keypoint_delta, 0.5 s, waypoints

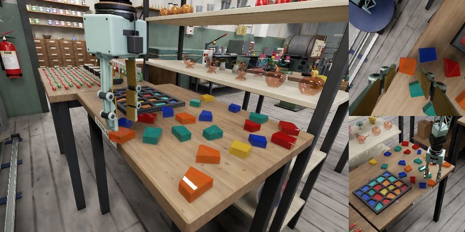R -130 201 460, 0 100 0, 47 0 88, 64. Camera 1073, 2 38 92, 100 -6 0

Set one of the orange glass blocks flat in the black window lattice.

R501532499502500505497500496
